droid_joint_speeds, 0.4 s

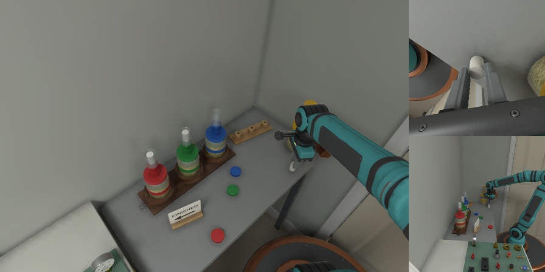R joints 43 -20 131 0 69 92, 331 -251 832, 0 0 -100, 71 -71 -1, 21. Camera 194 389 1595, 46 -50 -73, -75 -67 -2

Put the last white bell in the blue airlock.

[-0.33, 0.04, -0.33, 0.00, 0.29, 0.33, 0.83]
